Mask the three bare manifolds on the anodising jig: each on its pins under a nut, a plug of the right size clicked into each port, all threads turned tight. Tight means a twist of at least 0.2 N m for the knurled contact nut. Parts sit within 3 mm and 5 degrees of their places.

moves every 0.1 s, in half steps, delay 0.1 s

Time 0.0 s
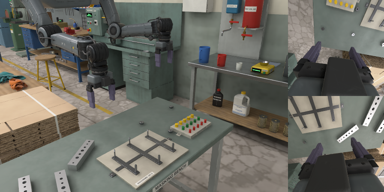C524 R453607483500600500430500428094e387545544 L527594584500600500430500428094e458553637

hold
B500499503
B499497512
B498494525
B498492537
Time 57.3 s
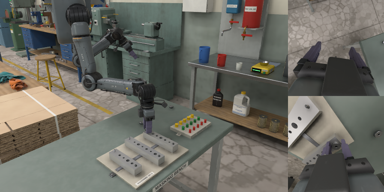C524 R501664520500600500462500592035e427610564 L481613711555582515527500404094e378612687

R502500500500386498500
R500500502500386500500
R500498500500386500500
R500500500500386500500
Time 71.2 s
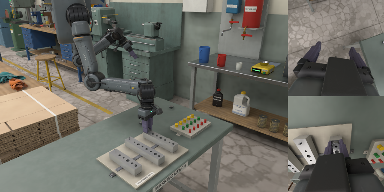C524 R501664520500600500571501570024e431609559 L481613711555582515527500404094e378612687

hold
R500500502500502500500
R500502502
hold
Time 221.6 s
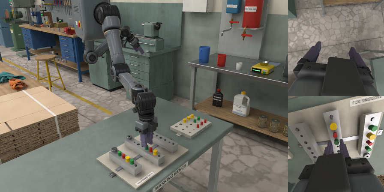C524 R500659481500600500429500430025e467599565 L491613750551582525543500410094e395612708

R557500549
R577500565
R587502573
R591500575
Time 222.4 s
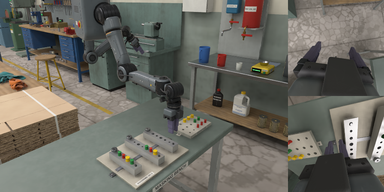C524 R535659510500600499429499430022e475603577 L491613750551582525543500410094e395612709

R593500575
R591500575
R589500575
R585502571
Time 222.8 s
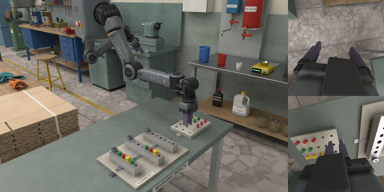C524 R556659527500600499429499430022e483601581 L491613750551582525543500410094e395612709

R571508559
R554518545
R532528526
R514530512
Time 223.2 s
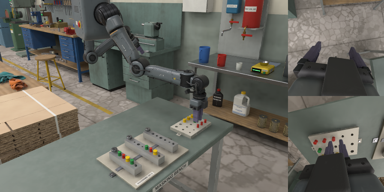C524 R570662539500600499429499430022e492597584 L491613750551582525543500410094e395612709

R504524504
R500514500
hold
hold
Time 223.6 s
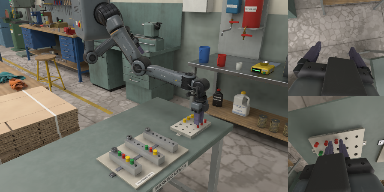C524 R571666540500600500429500430022e494596585 L491613750551582525543500410094e395612708

hold
R500518500
R500532500502500500500
R500526500
R500514500
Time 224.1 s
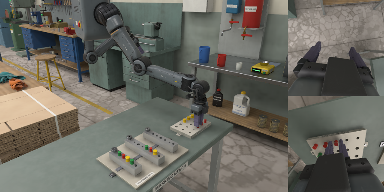C524 R571670540500600500429500430022e496596584 L491613750551582525543500410094e395612708

R500506500
hold
hold
R500500500500500500478
R500500500
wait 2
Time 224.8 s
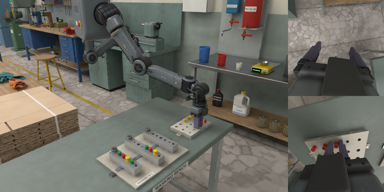C524 R571672540500600501429500430022e496595584 L491613750551582525543500410094e395612708

hold
hold
hold
hold
R500484500
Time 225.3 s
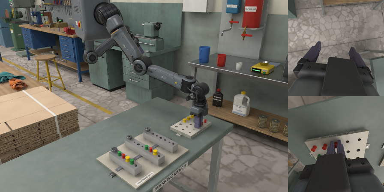C524 R571672540500600501429500430011e496595584 L491613750551582525543500410094e395612708

R496464498
R480450486
R460446472
R435460453
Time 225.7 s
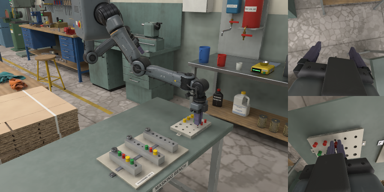C524 R570665538500600500429500430011e493597585 L491613750551582525543500410094e395612708

R415480441
R403494433
R401498431
R403500429
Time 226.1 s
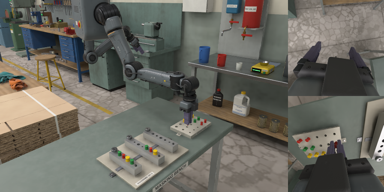C524 R552659526500600501429501430011e482602583 L491613750551582525543500410094e395612708

R403502429
R403500429
R403500431
R401500431
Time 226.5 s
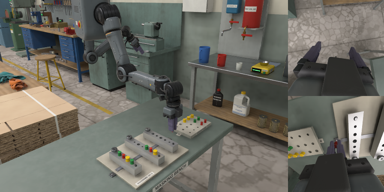C524 R530659510500600501429501430011e473605580 L491613750551582525543500410094e395612708

R403500431
R405500431
R411500435
R429500447
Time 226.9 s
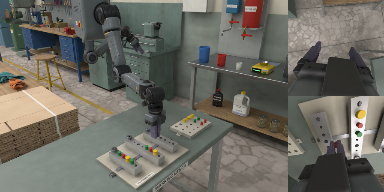C524 R508659495500600501429501430011e467604575 L491613750551582525543500410094e395612708

R446500461
R468500480
R486504492
R496508498
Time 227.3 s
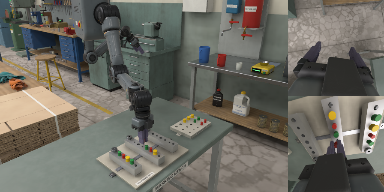C524 R495659486500600501429501430011e464603571 L491613750551582525543500410094e395612708

R500506500
R500504500
R500504500
hold
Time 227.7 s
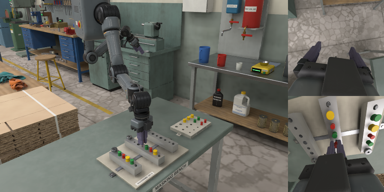C524 R495660486500600501429500430011e464603570 L491613750551582525543500410094e395612708

hold
hold
R500504500
R500508500498500500500
R500510500
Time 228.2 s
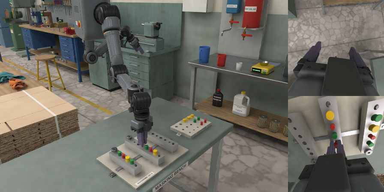C524 R495661485500600500429500430011e464603570 L491613750551582525543500410094e395612708

R500510500
R500506500
hold
hold
R500512504
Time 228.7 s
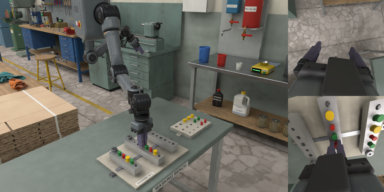C524 R495663485500600500429500430011e463603571 L491613750551582525543500410094e395612708

R498524508
R496532514
R494540520
R492542522
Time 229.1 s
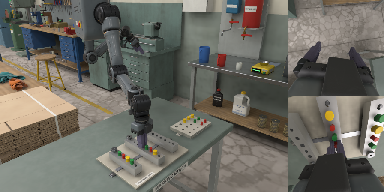C524 R495664486500600499429499430011e463603572 L491613750551582525543500410094e395611709

R494538520
R496518510
R500498500
R502494498
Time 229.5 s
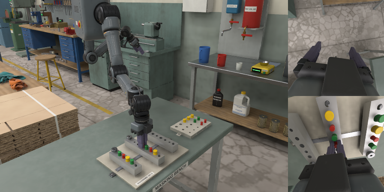C524 R495664485500600499429499430011e463603572 L491613750551582525543500410094e395612709

hold
hold
hold
hold
R502496500500500500511
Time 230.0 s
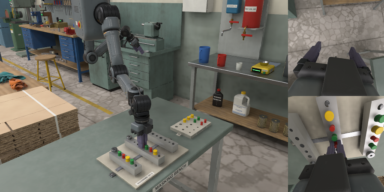C524 R495664485500600500429500430011e464603570 L491613750551582525543500410094e395612708

R500498500
R500500500
hold
hold
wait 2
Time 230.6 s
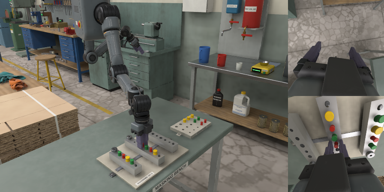C524 R495664485500600500429500430022e464603570 L491613750551582525543500410094e395612708

hold
R500488502
R500474502
R504474504
R510482510500500500506
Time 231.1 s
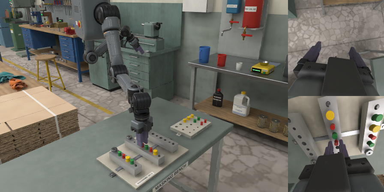C524 R495661486500600499429500430022e463603571 L491613750551582525543500410094e395612708

R528490532500502500500
R547498555
R567502579502504500500
R579500591
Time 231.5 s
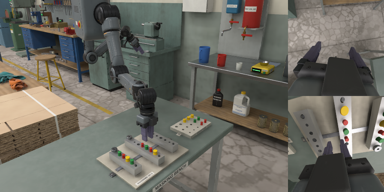C524 R503659495500600500428500431028e464605576 L491613750551582525543500410094e395612709

R583500597500504500500
R583500597500504500500
R585500597500504498500
R585500595500504498500
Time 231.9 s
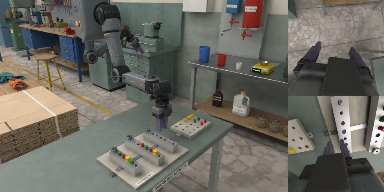C524 R521659516500600499426499433028e465608586 L491613750551582525543500410094e395612709

R583500597502504500500
R583502597502504500500
R583500595
R579500593500502500500
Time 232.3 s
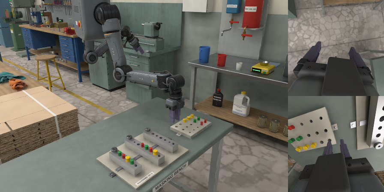C524 R540659538500600500424500435028e467609591 L491613750551582525543500410094e395612709

R567508579500502500500
R555516563
R534526538
R516532518
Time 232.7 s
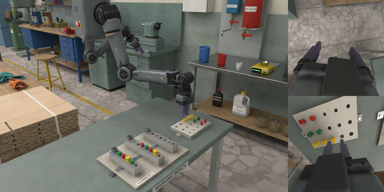C524 R555661554500600499423499436028e473608594 L491613750551582525543500410094e395612709

R504526506
R500516502
hold
hold
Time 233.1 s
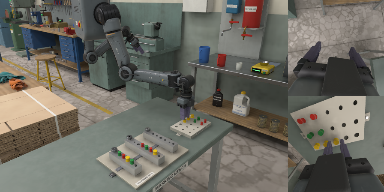C524 R555666556500600500423500436028e475608595 L491613750551582525543500410094e395612708

hold
R500516500
R500530502
R500526502
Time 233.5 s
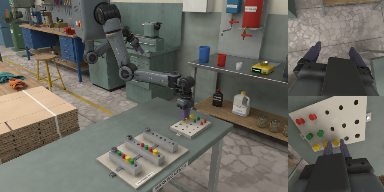C524 R556669556500600500423500436028e475608595 L491613750551582525543500410094e395612708

R500514500
R500506498
hold
R500500500
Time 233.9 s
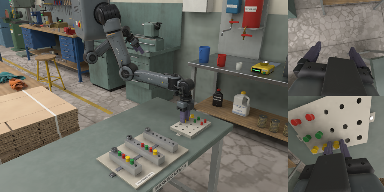C524 R555672556500600500423500436028e475608596 L491613750551582525543500410094e395612708

R500500500500502498472
hold
R500500500500500500500
R500500500
hold
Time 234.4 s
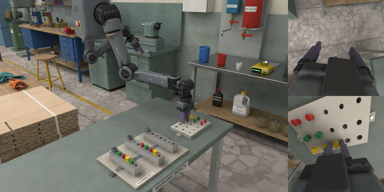C524 R555672556501600500423500437028e475608596 L491613750551582525543500410094e395612708

hold
hold
hold
R498482498
R494460494
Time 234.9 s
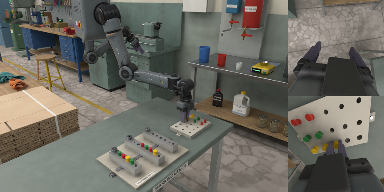C524 R555672556501600500423500437017e475608596 L491613750551582525543500410094e395612708

R478446478
R458444458502498500500
R435464433502496502500
R417486417500496502500
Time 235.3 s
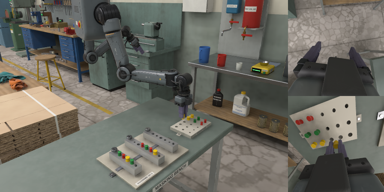C524 R550661551501600500423501436017e471609595 L491613750551582525543500410094e395612708

R409496409500496500500
R407500407500496500500
R409500407498496500500
R409500407498496502500
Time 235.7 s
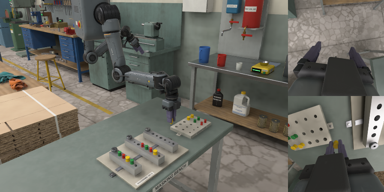C524 R531659531501600501425501434017e465610593 L491613750551582525543500410094e395612708

R407500407500496502500
R409500407500496500500
R409500407
R413500409498498502500
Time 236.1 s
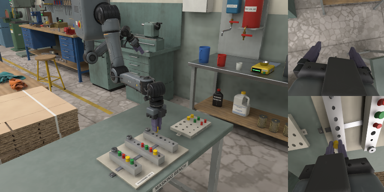C524 R510659510501600501427501431017e463609587 L491613750551582525543500410094e395612708

R423500421498498502500
R437500437498498500500
R460500462
R480500480
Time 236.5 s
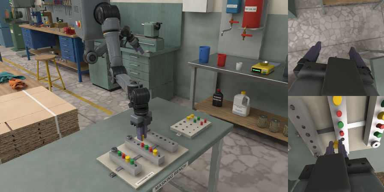C524 R493659493501600500429501430017e461606578 L491613750551582525543500410094e395612708

R494504492
R498506498
R500506500
hold
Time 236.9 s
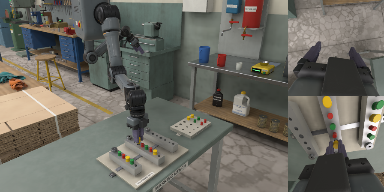C524 R490660490500600500429500430017e461606576 L491613750551582525543500410094e395612708

hold
hold
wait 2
R500504500
R500510500
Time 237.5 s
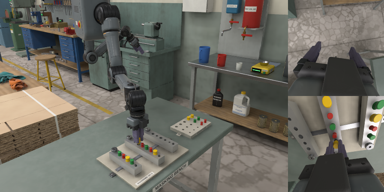C524 R490660490500600500429500430017e461606576 L491613750551582525543500410094e395612708

R500512502
R500510500
R500506500
hold
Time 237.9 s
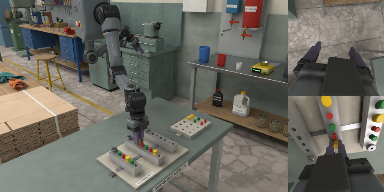C524 R490663490500600500429500430017e461606576 L491613750551582525543500410094e395612708

hold
R500512504
R498524508
R496532514502500500500
R494542520
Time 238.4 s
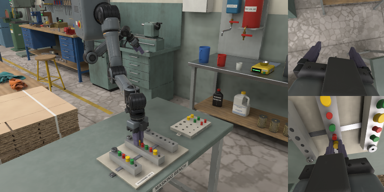C524 R490664490500600499429500430017e461606577 L491613750551582525543500410094e395612708

R494544522
R494538520
R498518510
R502498500
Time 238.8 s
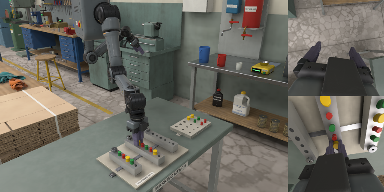C524 R490664490501600499429500430017e460606578 L491613750551582525543500410094e394611709

R502494496
hold
hold
hold
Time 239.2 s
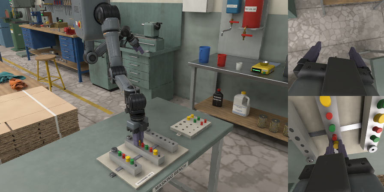C524 R490664490500600500429500430017e461606576 L491613751551582525543500410094e395612708

R502496498500500500510
R502498500
R502500500
hold
R498502502
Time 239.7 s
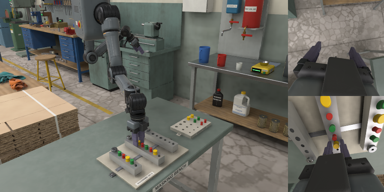C524 R490664490500600500429500430027e461606576 L491613750551582525543500410094e395612708

hold
hold
hold
R500488500
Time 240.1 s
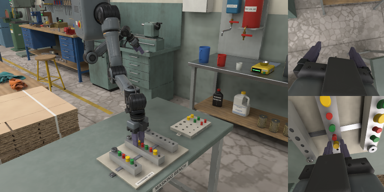C524 R490664490500600500429500430027e461606576 L491613750551582525543500410094e395612708

R500476500
R502474500
R506482504
R524490516
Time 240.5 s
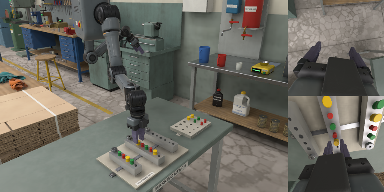C524 R490659490500600500429500430027e461606576 L491613750551582525543500410094e395612708

R548498531500500500494
R575500549
R597502563
R607502569
